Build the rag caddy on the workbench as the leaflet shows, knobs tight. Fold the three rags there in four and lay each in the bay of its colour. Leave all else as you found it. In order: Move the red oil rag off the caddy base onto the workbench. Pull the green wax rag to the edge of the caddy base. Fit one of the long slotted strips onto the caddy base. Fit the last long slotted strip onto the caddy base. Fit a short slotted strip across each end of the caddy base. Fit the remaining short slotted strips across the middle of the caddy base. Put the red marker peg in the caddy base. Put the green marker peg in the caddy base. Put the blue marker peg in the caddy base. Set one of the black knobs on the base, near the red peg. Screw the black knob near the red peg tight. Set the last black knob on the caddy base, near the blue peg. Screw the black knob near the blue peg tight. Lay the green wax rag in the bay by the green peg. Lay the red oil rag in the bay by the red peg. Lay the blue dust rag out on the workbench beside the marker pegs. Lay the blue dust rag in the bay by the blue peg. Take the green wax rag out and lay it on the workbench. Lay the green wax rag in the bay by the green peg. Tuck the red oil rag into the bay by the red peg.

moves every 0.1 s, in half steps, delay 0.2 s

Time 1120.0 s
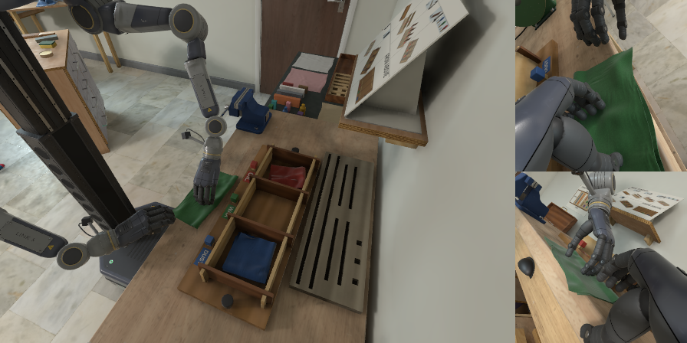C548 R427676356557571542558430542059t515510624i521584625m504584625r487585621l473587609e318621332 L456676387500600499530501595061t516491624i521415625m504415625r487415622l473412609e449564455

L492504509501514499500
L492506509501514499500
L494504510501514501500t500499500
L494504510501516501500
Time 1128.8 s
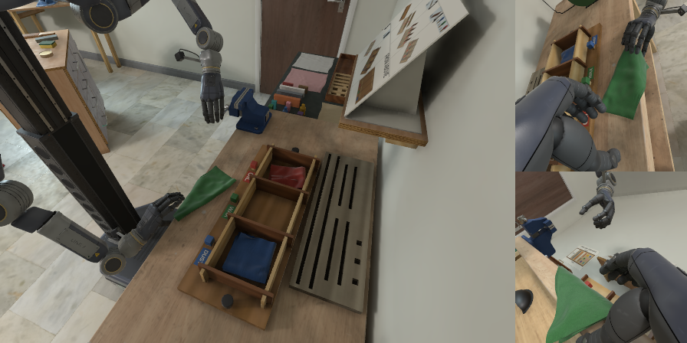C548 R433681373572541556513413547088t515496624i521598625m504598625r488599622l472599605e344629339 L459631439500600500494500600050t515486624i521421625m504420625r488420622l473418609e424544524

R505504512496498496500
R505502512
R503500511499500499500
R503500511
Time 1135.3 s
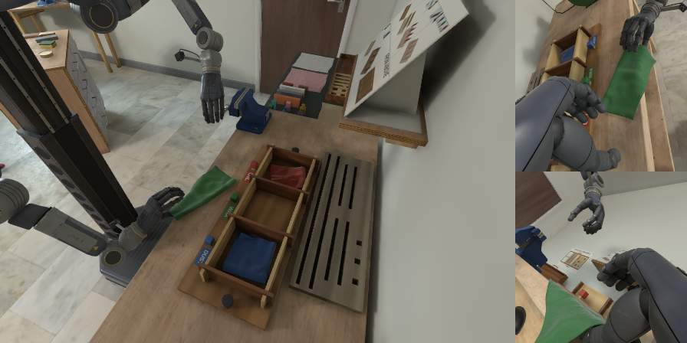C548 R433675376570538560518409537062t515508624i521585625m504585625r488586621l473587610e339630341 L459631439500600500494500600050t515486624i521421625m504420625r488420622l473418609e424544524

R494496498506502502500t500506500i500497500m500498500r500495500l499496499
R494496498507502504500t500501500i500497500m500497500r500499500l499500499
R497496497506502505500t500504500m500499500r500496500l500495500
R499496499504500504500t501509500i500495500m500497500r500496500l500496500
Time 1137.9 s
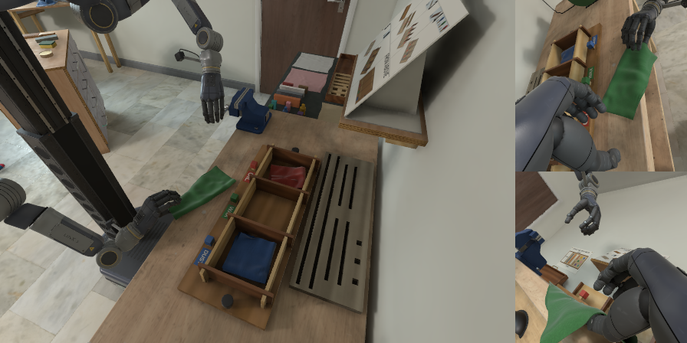C548 R431674375569538562518408536028t515526624i521568625m504570625r487568622l472570609e338630341 L459631439500600500494500600050t515486624i521421625m504420625r488420622l473418609e424544524

R494502500494498495500t500502500i500498500m500497500r500498500l500498500
R494500500494498495500t500502500i500499500m500499500r500496500l500496500
R497500500494498495500t500508498i500496499m500498499
R497500500494498495500t500504500i500496500m500495500r500497500l500497500
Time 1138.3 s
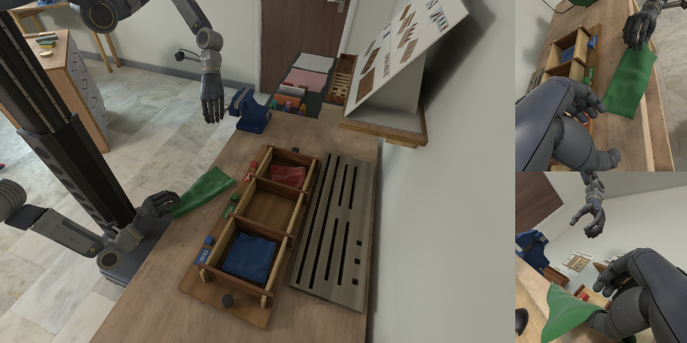C548 R430675375570538561514409540022t515529624i521565625m504566625r487564622l472566609e338629341 L459631439500600500494500600050t515486624i521421625m504420625r488420622l473418609e424544524

R496500499494498495500m500496501
R496500499494498495500t500500501i500498501m500497501r500497500l500497500
R496502499496498496500t500499500i500501500m500499500r500496500l500496500
R496502499496498496500t500506498i500497499m500498499r500496500l500496500
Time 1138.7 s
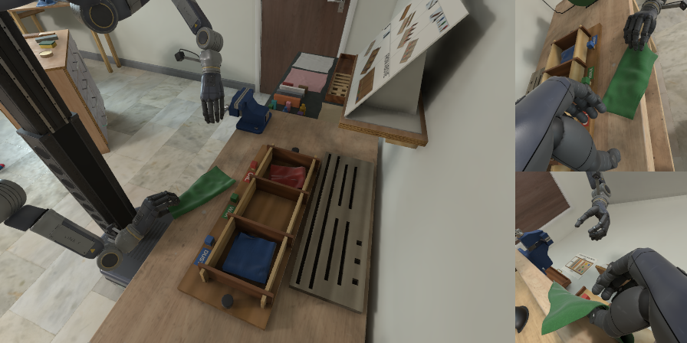C548 R430675375570538560510411544014t515533624i521561625m504562626r487561622l472563609e339629340 L459631439500600500494500600050t515486624i521421625m504420625r488420622l473418609e424544524

R496500499494500495500t500502500i500496500m500496500r500498500l500499500
R497500500496500496500t500502501m500495500r500499500l500499500
R497500500497498497500t500501501i500497500
R496498499497498497500t500501500i500499500m500499500r500495500l500495500
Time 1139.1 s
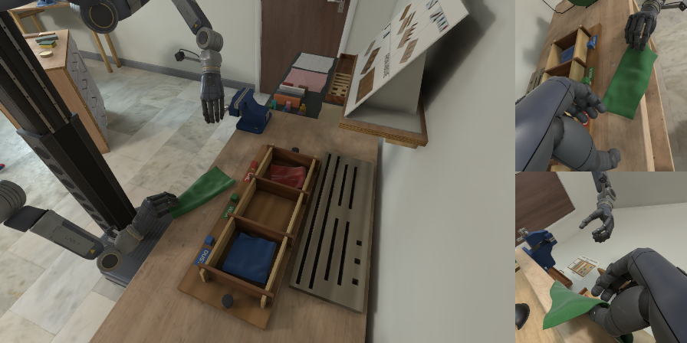C548 R430675374571538559507412547009t515536624i521559625m504559625r487557622l472560609e339629340 L459631439500600500494500600050t515486624i521421625m504420625r488420622l473418609e424544524

Rt500508498i500495499m500498499r500494500l500495500
Rt500502500i500499500m500499500r500497500
Rt500506498i500497499m500498499r500498500
Rt501510496i499495498m500497499l500499500
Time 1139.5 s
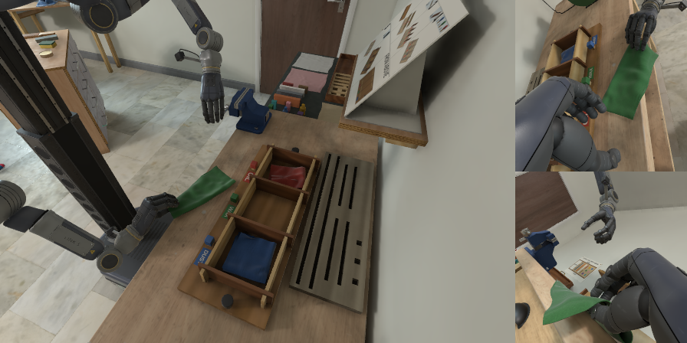C548 R430675374571538559505413549002t515539624i521555625m504556625r487552622l472554609e339629339 L459631439500600500494500600050t515486624i521421625m504420625r488420622l473418609e424544524

Rt501508497i500496498
Rt501512496i500494498m500496499r500499500
Rt502516494i500491497m500495498
Rt502516494i499491497
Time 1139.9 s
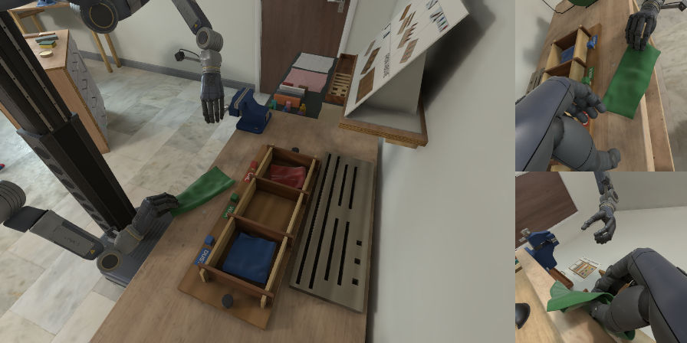C548 R430675374571538560505413549000t515540623i521555625m504555625r487551622l472554609e339629339 L459631439500600500494500600050t515486624i521421625m504420625r488420622l473418609e424544524

Rt502517493l501499500
Ri499490496
Rl500499500
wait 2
R503492503499502504500 L496498502500498500500
R506482505499504510500 L496498504
R510472509502506515500 L496496507500496500500
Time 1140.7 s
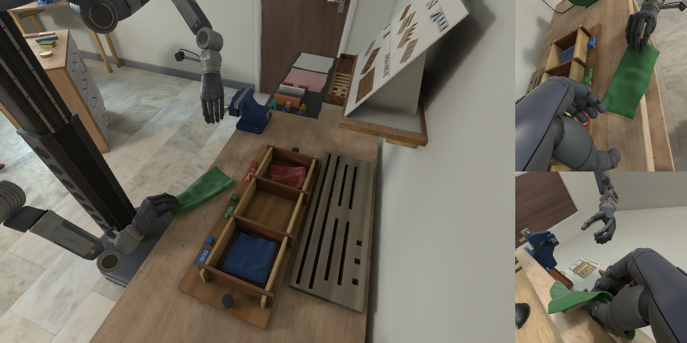C548 R430675374571538559506413549000t515540623i521555625m504555625r487551622l472552609e338629339 L459631439500600500494500600050t515486624i521421625m504420625r488420622l473418609e424544524

R513466512501506520500 L495496509
R515464510501506520500 L495496512500496500500
R515462508501508520500 L496496510499496499500
R515462510501508520500 L496496510499496499500
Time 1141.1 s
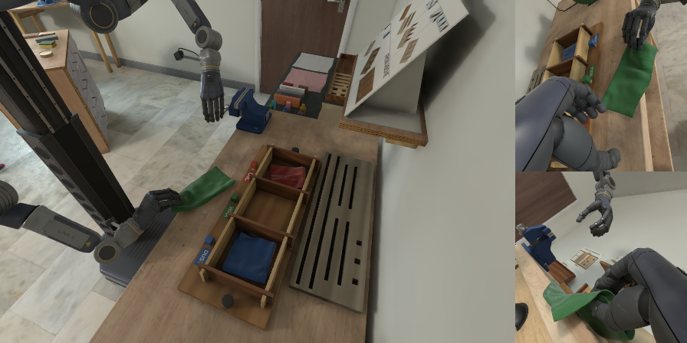C548 R433669376568547557519414548000t515540623i521555625m504555625r487551622l472552609e331628340 L458631441499600500492500600050t515486624i521421625m504420625r488420622l473418609e422543525

R515462510501508520500 L495496509500496500500
R515464510500506518500 L495496509500496500500
R515464510498504517500 L495498509
R515462510497500516500 L495496509499498499500
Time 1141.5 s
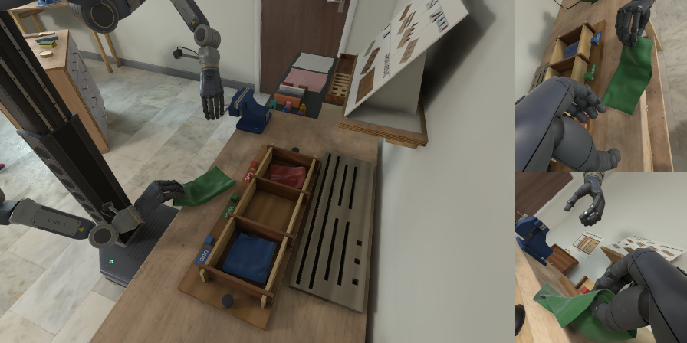C548 R437662379563557553534418546000t515540623i521555625m504555625r487551622l472552609e327626336 L458630443500600500488500599050t515486624i521421625m504420625r488420622l473418609e420543527

R515462510494498513500 L495496509497496500500
R515462510492496512500 L495496509
R515462510491494510500 L493496507500498500500
R516462509489492509500 L495496506500498500500
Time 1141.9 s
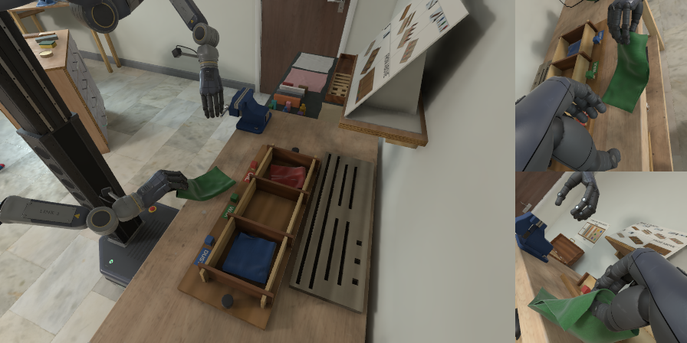C548 R440654381556566551544425549000t515540623i521555625m504555625r487551622l472552609e330620326 L457630445500600498486502599050t515486624i521421625m504420625r488420622l473418609e417543529

R515462508489492509500 L495498506
R515462510489492509500 L495496506499498499500
R515462510489492509500 L495496509
R515462510489492509500 L495496509500498500500
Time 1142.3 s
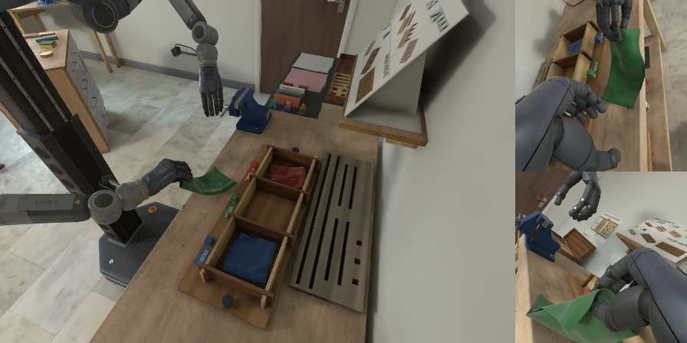C548 R444647383547574548546433558000t515540623i521555625m504555625r487551622l472552609e341609313 L456629446500600498485502599050t515486624i521421625m504420625r488420622l473418609e415542530

R513462512491492510500 L493496507499498501500
R515462510492492509500 L493496507497498500500
R515462510491492508500e555438480 L495496506499498499500
R515462510489492509500e557432484 L496496507
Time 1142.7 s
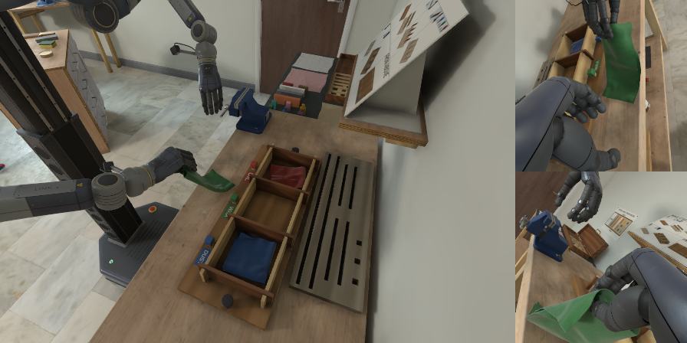C548 R447639385537581545547442566000t515540623i521555625m504555625r487551622l472552609e354595305 L456628448500600497483503599050t515486624i521421625m504420625r488420622l473418609e413543531

R515464510489492509500e557428490 L495496509500498500500
R515464510489492509500e555428495 L493496507500496500500
R515462510489492509500e552428501 L493496507499496499500
R513462509489492509500e546434506 L495496509
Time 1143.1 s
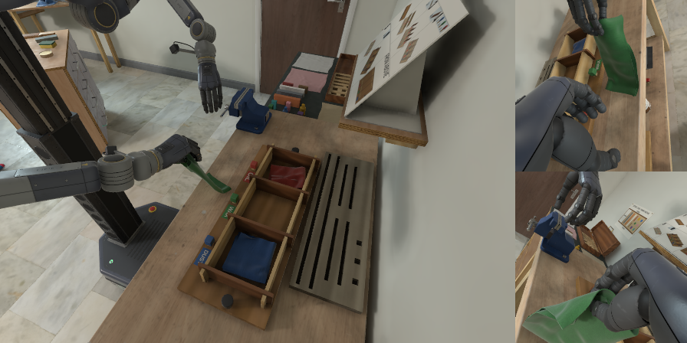C548 R451631387529587540547450573000t515540623i521555625m504555625r487551622l472552609e366579303 L455628450500600496482504598050t515486624i521421625m504420625r488420622l473418609e411542532

R512462508488492508500 L493496507497498500500
R510460506488490508500 L492496509
R509460505488490508500 L492496509500496500500
R506458502488490508500 L494494510500494500500
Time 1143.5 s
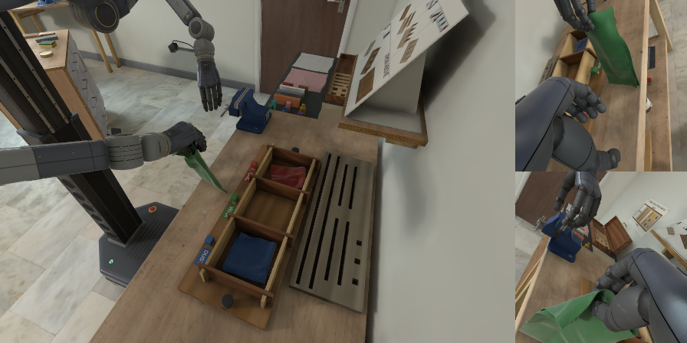C548 R454623389520592534545461580000t515540623i521555625m504555625r487551622l472552609e376564305 L454627452501600495479505598050t515486624i521421625m504420625r488420622l473418609e407542534

R507458501486490506500 L492494512
R506458502486488506500 L492496512499496499500
R504460501486488506500 L492496512499496499500
R505460497486488506500 L491494510499496499500
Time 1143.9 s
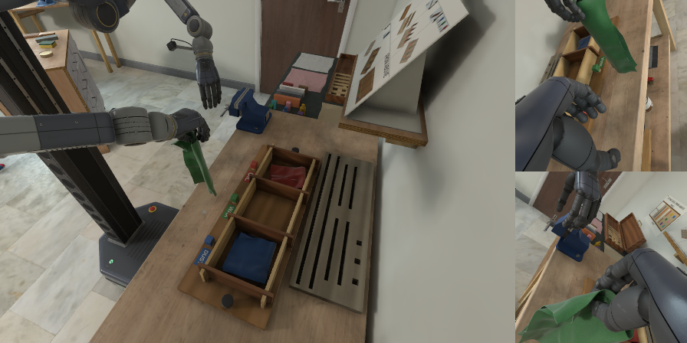C548 R455616390513595527541470586000t515540623i521555625m504555625r487551622l472552609e380554308 L453626454501600495477505597050t515486624i521421625m504420625r488420622l473418609e405541535

R505460494488490505500 L491494510499496499500
R505462488489490503500 L492494512500496500500
R505464483489488503500 L492494512499496501500
R503466481492488503500 L491494513497496500500
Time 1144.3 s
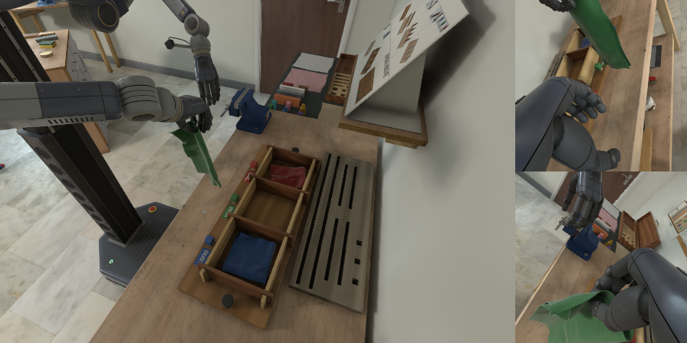C548 R457607389507598518534481592000t515540623i521555625m504555625r487551622l472552609e385545312 L452626456502600494474507596050t515486624i521421625m504420625r488420622l473418609e401541537

R504468480493490502500 L489494512499496499500
R502474483496492502500 L491496510
R499484489496494502500 L495496506500498500500
R498492493 L496498502
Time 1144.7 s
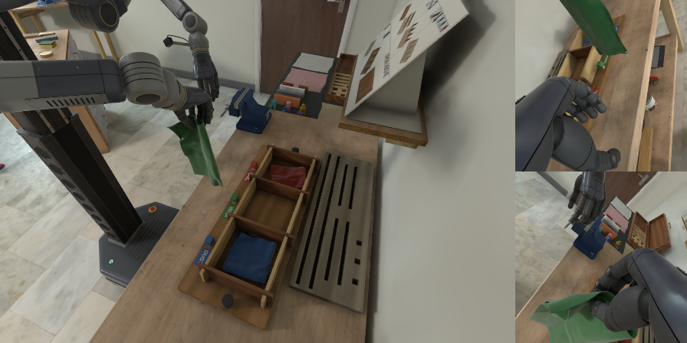C548 R459599384503599511526489596000t515540623i521555625m504555625r487551622l472552609e387540315 L451624460502600493471508595050t515486624i521421625m504420625r488420622l473418609e395541538

hold
hold
hold
hold
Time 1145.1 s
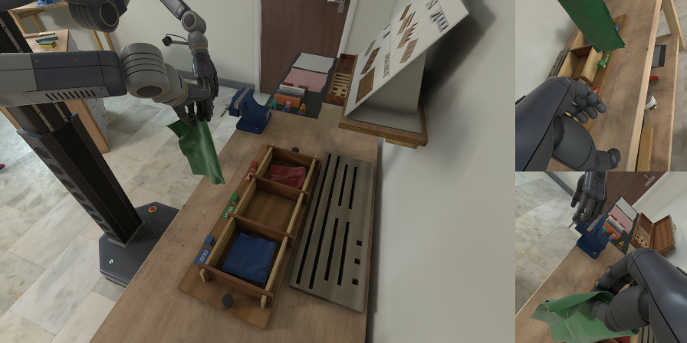C548 R459598383502600510524490597000t515540623i521555625m504555625r487551622l472552609e387539316 L450624460502600492470508595050t515486624i521421625m504420625r488420622l473418609e395541539

hold
R497500497
hold
hold
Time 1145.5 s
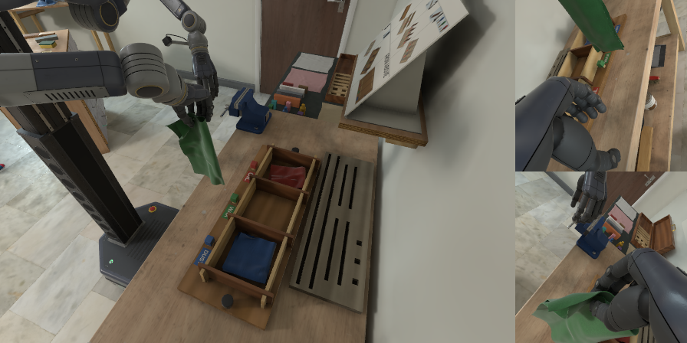C548 R459598383502600510524490597000t515540623i521555625m504555625r487551622l472552609e387539316 L450624460502600492470508595050t515486624i521421625m504420625r488420622l473418609e395541539

L496498499
R496498499
hold
hold
hold
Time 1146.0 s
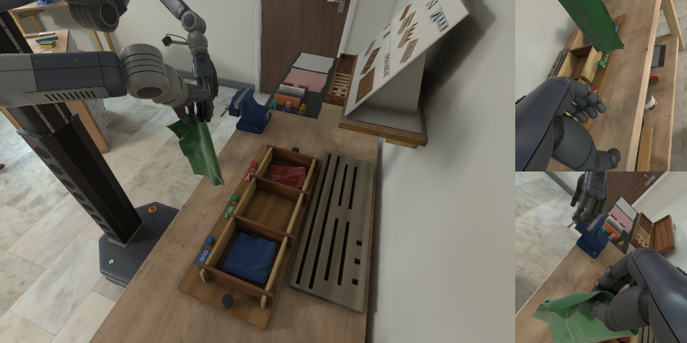C548 R459598383502600510524490597000t515540623i521555625m504555625r487551622l472552609e387539316 L450624460502600492470508595050t515486624i521421625m504420625r488420622l473418609e395541539

hold
hold
hold
hold
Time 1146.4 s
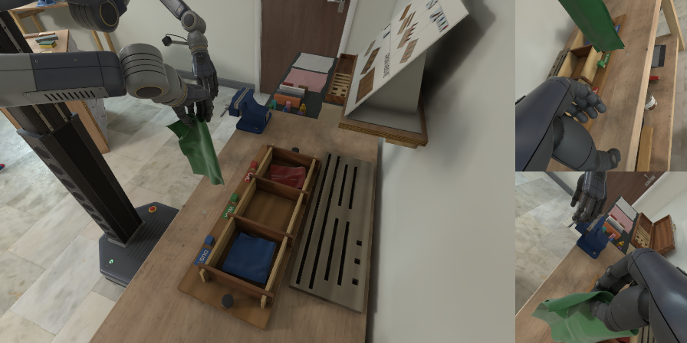C548 R459598383502600510524490597000t515540623i521555625m504555625r487551622l472552609e387539316 L450624460502600492470508595050t515486624i521421625m504420625r488420622l473418609e395541539

R497498497500502500500 L498496493497496503500t500501500i500499500m500499500l500499500
R498498496501504499500 L501490487493492507500t500502500i500498500m500498500r500498500l500498500e507510501
R501500493501506499500 L500486482489488512500
R501500493500508500500 L500484479487484515500t500503500i500498500m500498500r500497500l500498500
R501498493500510500500 L500484476485482516500i500498500
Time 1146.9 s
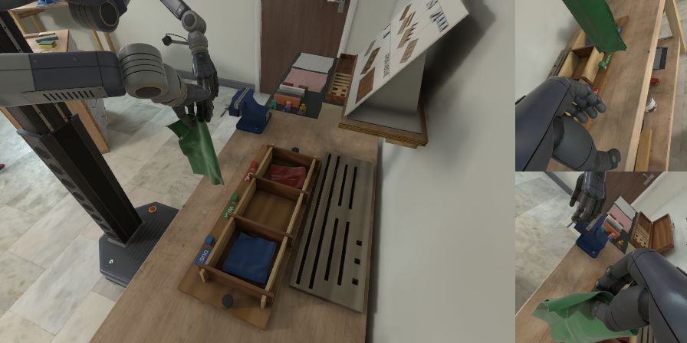C548 R459598383503599510526490596000t515540623i521555625m504555625r487551622l472552609e386539315 L450623458498599489466510593052t515487624i521419625m504419625r487419622l473417609e395542539

R501498493500510500500 L500484476485482516500t500503500i500497500m500497500r500498500l500497500
R500500492500510500500 L500484479488484516500m500498500l500498500
R500500492501510499500 L500484479488484516500t500503500i500498500m500497500r500498500l500500501
R500498492501510499500 L500484476485482516500l500500501
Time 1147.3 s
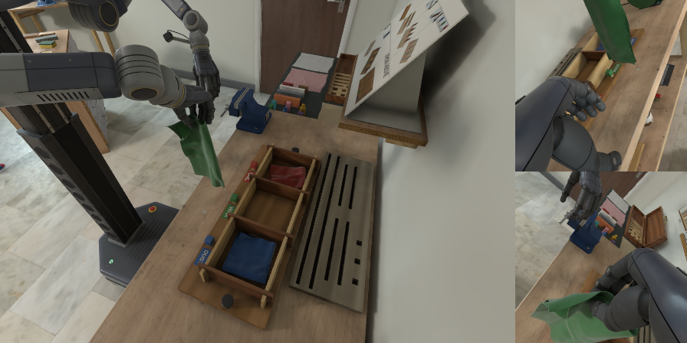C548 R460598381503599510533490594000t515540623i521555625m504555625r487551622l472552609e385538315 L451620453488597478452514587058t515490624i521417625m504417625r487416622l473414609e397543538

R500498494500510500500 L500484476485482516500t500503500i500498500m500498500r500497500
R500498494500508500500 L499484477487484515500i500498500l500498500
R501498493500508500500 L499484477487484515500t500502500i500497500m500498500r500497500
R501498493501510499500 L499484477487484518500m500498500l500497499
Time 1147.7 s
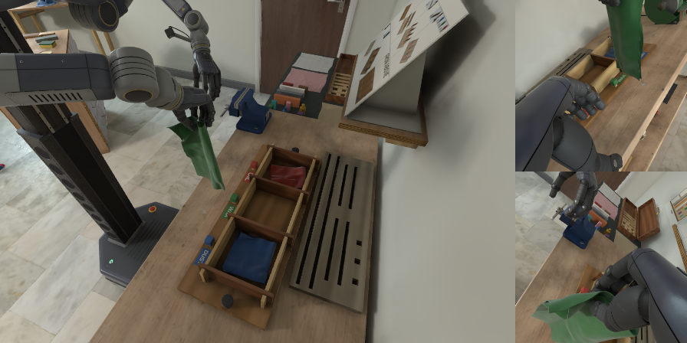C548 R460598380504599510540489591000t515540623i521555625m504555625r487551622l472552609e383536314 L451616448480592466440516578063t515493624i521414625m504414625r487414622l472413610e398543538

R501498493501510499500 L499484477487484518500t500503500i500497500m500497500r500498500l500497499
R500500492500510500500e498508496 L499484477487482515500
R500500492500508500500e497510495 L497486476487482515500t501503500i500498500m500497500r500498500l500496499
R501498493501508499500e497502497 L499486477487484515500
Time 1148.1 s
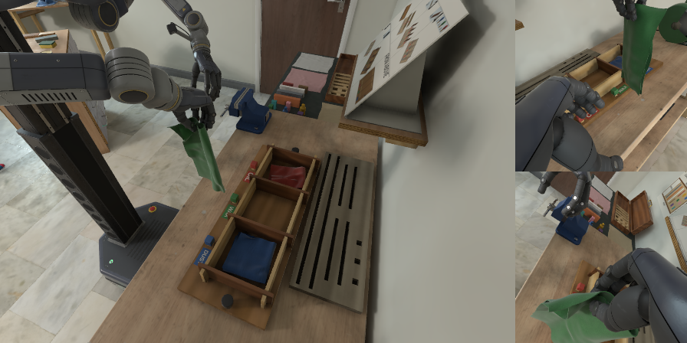C548 R462598378506599510546489588000t515540623i521555625m504555625r487551622l472552609e382536313 L451613442473585454429514569069t514495624i521411625m504411625r487411622l473410609e400544538

R501498493501510499500e497498497 L500486476484482515500t500502500i500498500m500498500r500497500l500497499
R501500493500510500500 L499486475484482512500i500498500
R500498494500510500500e498508496 L497488473484482512500t500503500i500497500m500498500r500497500l500498499
R500498494500510500500e497510495 L496488472484482509500t500502500e508510500
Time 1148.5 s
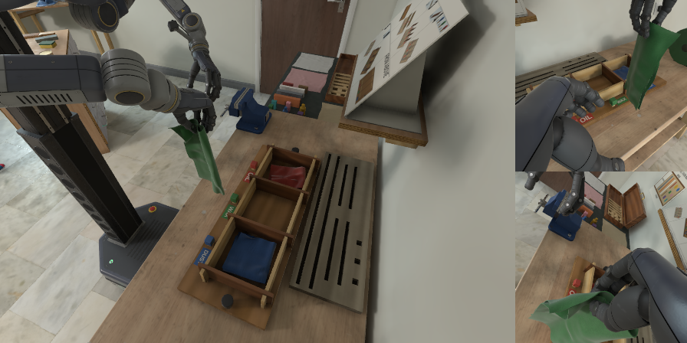C548 R462598377506599510552488584000t515540623i521555625m504555625r487551622l472552609e380536312 L451610437471576441418512556073t515498624i521409625m504409625r487408622l472406608e400545538

R501498493500510500500e498506496 L497490470483480507500t500502500i500498500m500497500r500498500l500498499e507512498
R501498493500508500500e497504497 L497492470483480507500
R500498494501508499500e498508496 L495494469482480505500t500502500i500498500m500498500r500498500l499496498
R500498494501508499500e497506495 L495494469482480502500
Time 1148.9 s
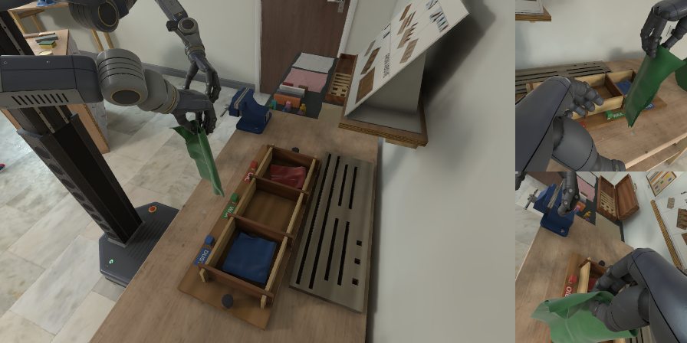C548 R463598375507599509558488580000t515540623i521555625m504555625r487551622l472552609e379537311 L451607430475566429410513542079t515500624i521406625m504406625r487406622l473407608e401549538

R500500494500508500500e498506496 L495494469483480501500t500502500i500498500m500498500r500498500l499496498
R500500494500508500500e500508497 L495494469483480501500
R500498494500508500500e497504497 L494496468482480502500t500502500i500498500m500498500r500498500l499495498
R501498493500510500500e496504496 L494496468482480502500
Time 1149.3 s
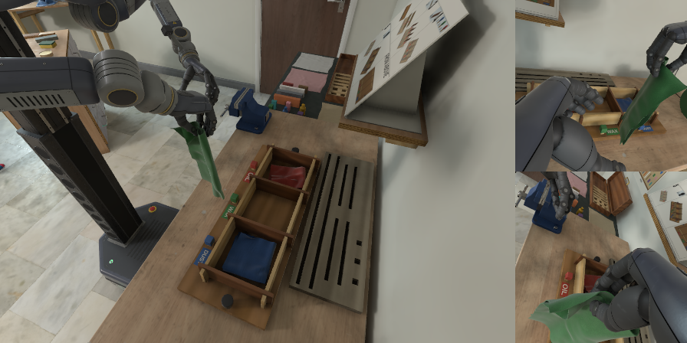C548 R464598374508599510563488577000t515540623i521555625m504555625r487551622l472552609e378538310 L452605423486555417405515526083t515502624i521404625m504404625r487404622l473406608e402562539

R501498493500510497500e498508496 L494494468483480501500t500502500i500498500m500498500r500498499l500496498
R500500494501508499500 L495494466483480501500l500498499
R498500496500508500500e500506497 L495496466482480502500t500502500i500498500m500498500r500498500l500498499
R500498494500508500500e500508497 L495496466482480502500i500499500
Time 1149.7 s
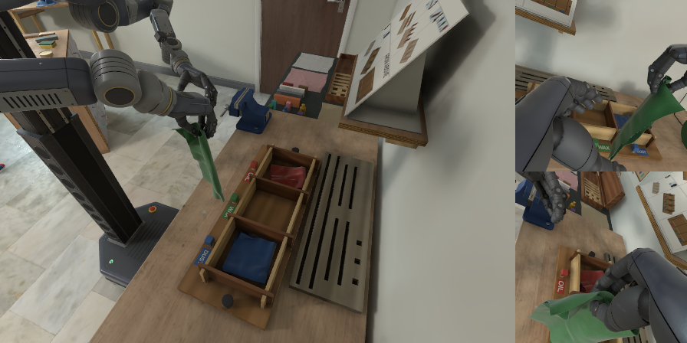C548 R465598373509599509568487572000t515540623i521555625m504555625r487551622l472552609e377539309 L451604415498543410402516509088t515505624i521401625m504402625r487401622l472403606e401580536

R501498496500508500500e499504499 L494496468483480504500t500502500i500499500m500498500r500498500l500497499
R500500494500508500500 L494496468483480504500
R500498494500508500500 L495496466482480502500t500501500i500498500m500498500r500498500l500498499
R500498494500508500500 L495496466482480502500
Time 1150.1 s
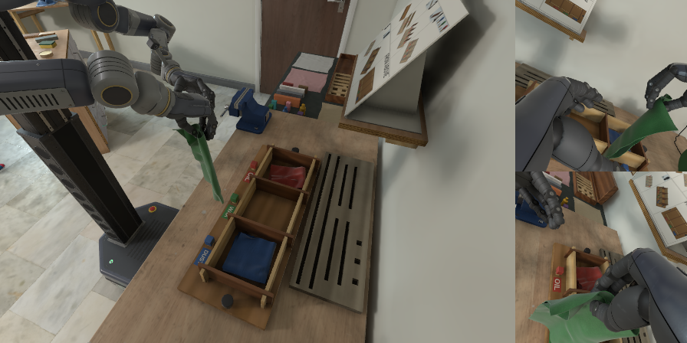C548 R465598372509599509573487568000t515540623i521555625m504555625r487551622l472552609e377539308 L451603408512530405401514492092t515507624i521400625m504400625r487399622l472400605e398601527

R501498496501508499500e500504497 L495496466482482502500t500501500i500499500m500498500r500498500l500499499
R501498496500508497500e498510496 L495496466482482502500e473568428
R500500494500508500500 L495496466483480504500t501502500i500499500m500498500r500498500l500498499e473562425
R500500494500508500500e499502499 L495496466483480504500
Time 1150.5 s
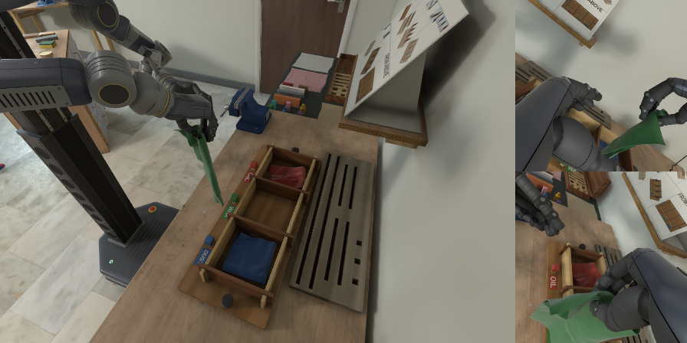C548 R466598371510599509577486563000t515540623i521555625m504555625r487551622l472552609e376539308 L452602400525517405403509476095t515509624i521398625m504398625r487397622l473400605e392619512

R501498496500508500500e500508497 L494496468483480504500i500499500m500498500
R500498497500508500500e500508497 L494496473486486504500
Re500508497 L496496483490490502500
R499498501 L498498493
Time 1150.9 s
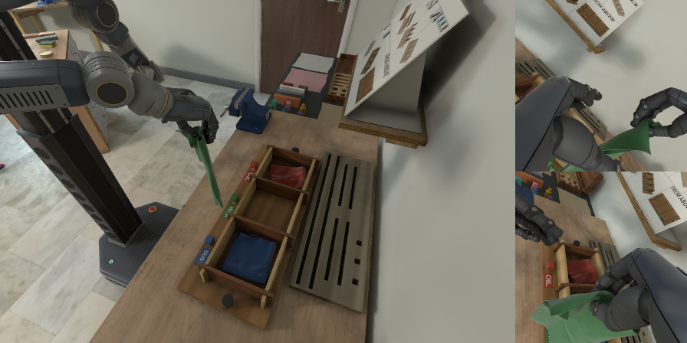C548 R467598369511599508580487558000t515540623i521555625m504555625r487551622l472552609e376540308 L451600393539506408408502461096t516510624i521397625m504396625r487395622l472397603e385629496

hold
L497500503499500499500
L497500503
hold
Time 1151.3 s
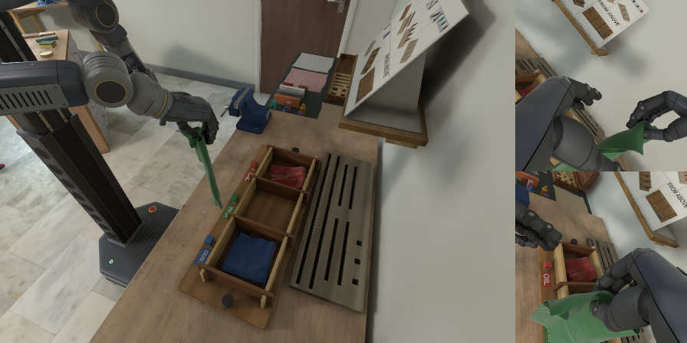C548 R467598369511599508581486557000t515540623i521555625m504555625r487551622l472552609e376540307 L452600391542504409409501458096t516510624i521396625m504395625r487395622l472397603e384630494

hold
hold
hold
L499500504
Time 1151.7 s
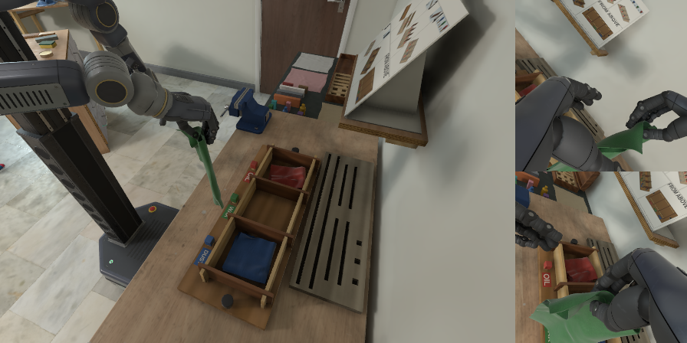C548 R467598369511599508581487557000t515540623i521555625m504555625r487551622l472552609e376540308 L451600391542503409409501458096t516510624i521396625m504395625r487395622l472397603e384630494

R499498501500502500500
hold
hold
hold
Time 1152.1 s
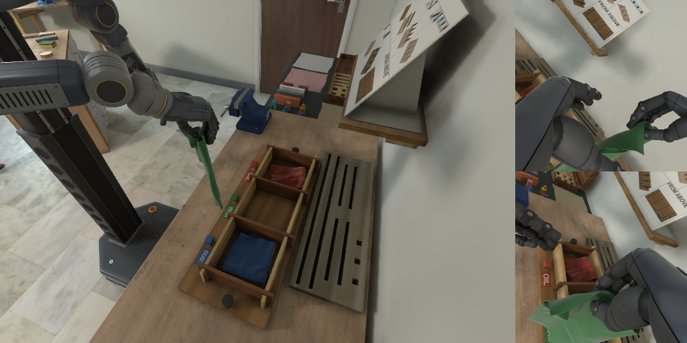C548 R467598369511599508581487557000t515540623i521555625m504555625r487551622l472552609e376540308 L452600392542503409409501458096t516510624i521396625m504395625r487395622l472397603e384630494

hold
hold
L500498497
L502498494
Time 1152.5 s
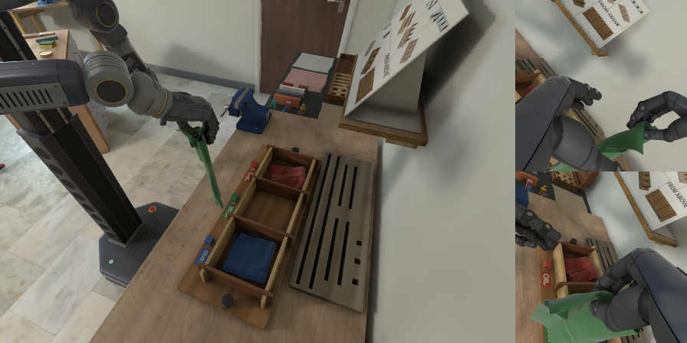C548 R467598369511599508581487557000t515540623i521555625m504555625r487551622l472552609e376540308 L452600392542503409409501458096t516510624i521396625m504395625r487395622l472397603e384630494

L504498490
L505498488
L506498487
R497500503 L506498487
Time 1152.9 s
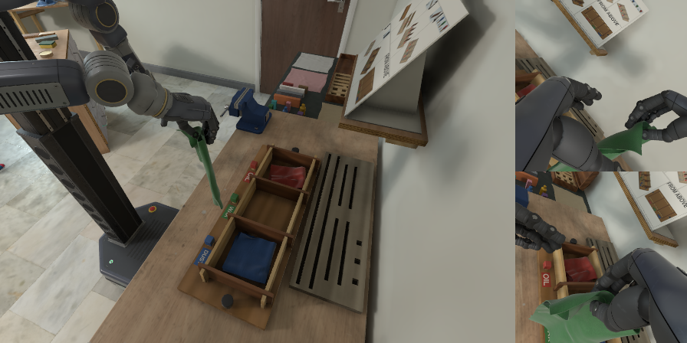C548 R467598369511599508581487557000t515540623i521555625m504555625r487551622l472552609e376540308 L453600389542503409409501458096t516510624i521396625m504395625r487395622l472397603e382632490

L506498487
L508498488
L506498487
L506498487
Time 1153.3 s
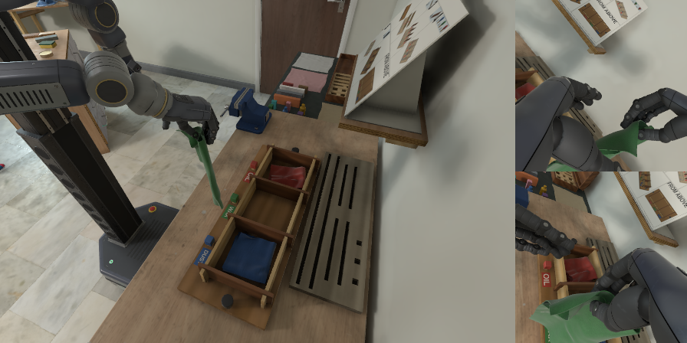C548 R467598369511599508581487557000t515540623i521555625m504555625r487551622l472552609e376540308 L455600386542503409409501458096t516510624i521396625m504395625r487395622l472397603e379634484

L508498488
L509498490
L508498488
R499498501 L508498488
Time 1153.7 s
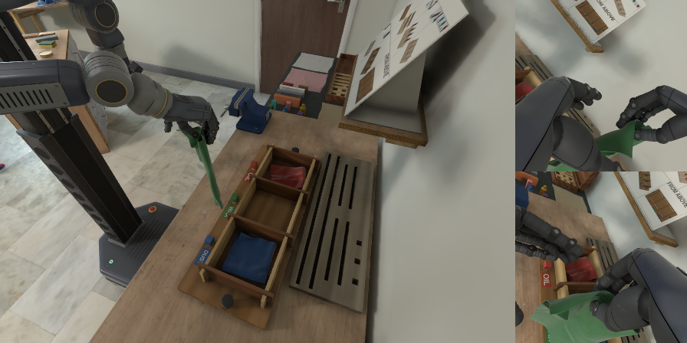C548 R467598369511599508581487557000t515540623i521555625m504555625r487551622l472552609e376540308 L457600383542503409409501458096t516510624i521396625m504395625r487395622l472397603e374635476

L508498488
L509498490
L509498490
L511498491
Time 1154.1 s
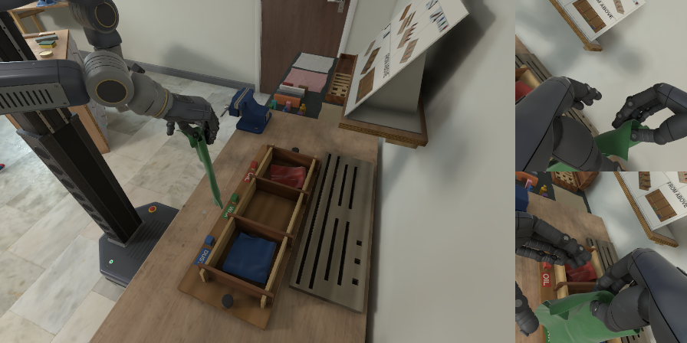C548 R467598369511599508581487557000t515540623i521555625m504555625r487551622l472552609e376540308 L460599380542503409409501458096t516510624i521396625m504395625r487395622l472397603e369635467

L513498498
L513498503
L513496506
L512496511
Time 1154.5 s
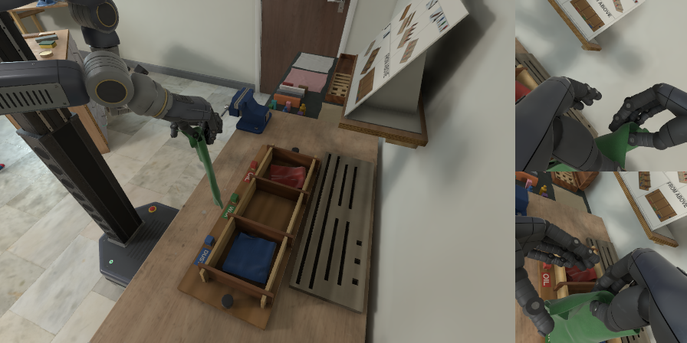C548 R467598369511599508581487557000t515540623i521555625m504555625r487551622l472552609e376540308 L463599378542503409409501458096t516510624i521396625m504395625r487395622l472397603e366634461

L512496513
L512496513
L512496511
L511498512e498498485
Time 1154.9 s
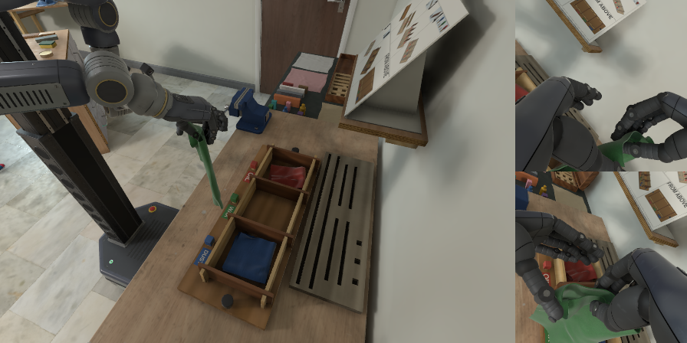C548 R467598369511599508581487557000t515540623i521555625m504555625r487551622l472552609e376540308 L466598380542503409409501458096t516510624i521396625m504395625r487395622l472397603e367634459

L512498513e496498486
L512496513e501498490
L512496513e504498490
L511498512e502498489
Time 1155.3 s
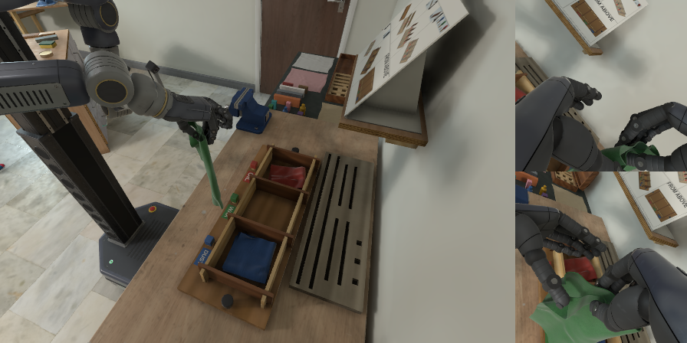C548 R467598369511599508581486557000t515540623i521555625m504555625r487551622l472552609e376540308 L469598383542503409409501458096t516510624i521396625m504395625r487395622l472397603e367634457

L511498512e502498489
L509496514e504498490
L508496512e502498491
L506498508e501498490
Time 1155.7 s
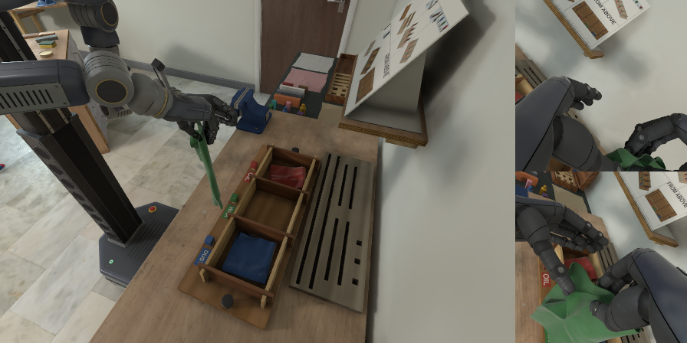C548 R467598369511599508581487557000t515540623i521555625m504555625r487551622l472552609e376540308 L472597385542503409409501458096t516510624i521396625m504395625r487395622l472397603e367634455

hold
hold
hold
hold
